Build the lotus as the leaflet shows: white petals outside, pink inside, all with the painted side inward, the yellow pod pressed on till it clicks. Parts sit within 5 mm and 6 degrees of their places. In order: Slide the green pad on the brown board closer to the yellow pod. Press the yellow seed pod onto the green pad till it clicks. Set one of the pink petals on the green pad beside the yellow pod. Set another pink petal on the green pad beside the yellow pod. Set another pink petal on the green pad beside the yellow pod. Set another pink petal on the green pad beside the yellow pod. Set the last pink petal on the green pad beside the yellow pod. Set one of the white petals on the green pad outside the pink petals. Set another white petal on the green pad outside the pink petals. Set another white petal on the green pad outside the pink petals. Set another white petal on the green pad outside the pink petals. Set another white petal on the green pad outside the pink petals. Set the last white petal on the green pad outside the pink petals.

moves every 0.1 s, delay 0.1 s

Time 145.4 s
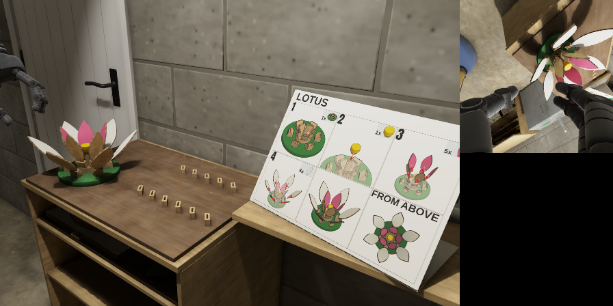C523 R355577511542582462590465525069t500453676i515545678m485545678e351424478

R503467489511504499500e493472451
R504467488512505497500e502482449
R504473490510505496500e514496457
R504481493507503497500e520508471
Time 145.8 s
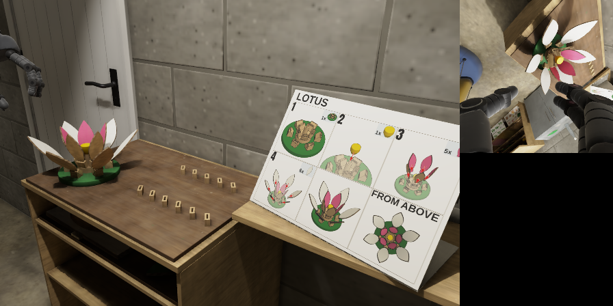C523 R356565507540588473592463514069t500453676i515545678m485545678e349412456

R502491497504502498500e516509487
Re507505499
hold
hold
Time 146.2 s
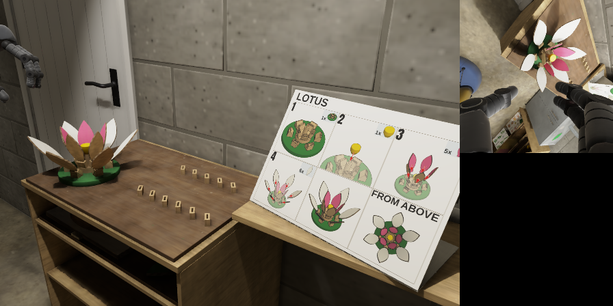C523 R358560506541588478591459508069t500453676i515545678m485545678e354413447

hold
hold
R499498498
R499498498
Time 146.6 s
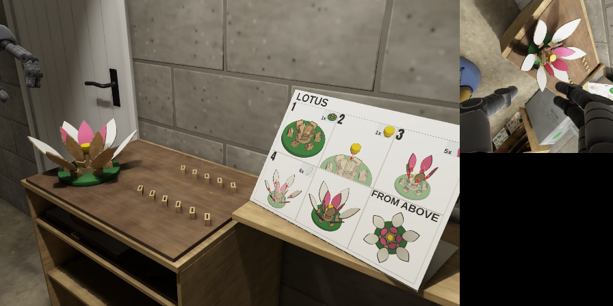C523 R358560506542588478591459508069t500453676i515545678m485545678e354413447

hold
hold
hold
hold
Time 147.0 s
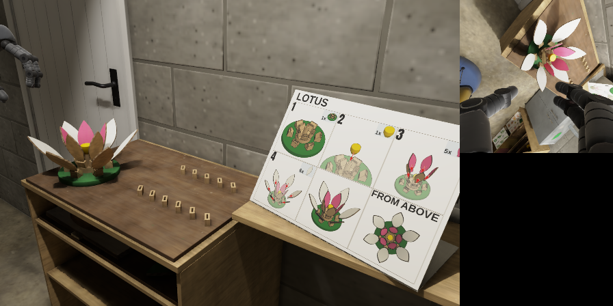C523 R358560506542588478591459508069t500453676i515545678m485545678e354413447

hold
hold
hold
hold
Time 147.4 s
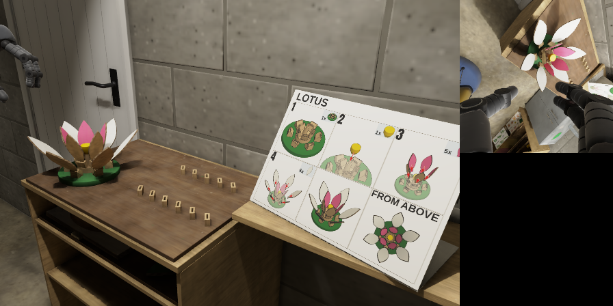C523 R358560506542588478591459508069t500453676i515545678m485545678e354413447

done
